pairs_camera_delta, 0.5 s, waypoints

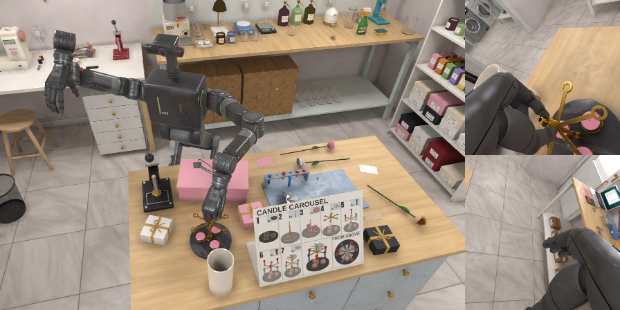R -626 -202 1297, -2 74 67, -21 65 -73, 96, tips 15 -12 123, 21 106 124, 4 106 125, -13 107 122, -28 104 102. L -85 237 1278, -4 76 65, 34 -60 72, 4, tips 15 -32 124, 16 -58 126, 7 -45 63, -10 -42 56, -22 -42 51. Base. Camera 1186, 2 -74 -67

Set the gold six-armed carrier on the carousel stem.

R: position x=+0 y=+0 z=+0 | L: position x=+0 y=+0 z=+0 rotation rx=+0.0 ry=-0.1 rz=-0.2 grip=+14 thumb thumb_x=+0 thumb_y=+12 thumb_z=+0 index index_x=-1 index_y=-14 index_z=+0 middle middle_x=+0 middle_y=+1 middle_z=+4 ring ring_x=+0 ring_y=+1 ring_z=+4 little little_x=+0 little_y=+1 little_z=+3 | base forward=+0 left=+0 turn_left=+0.0
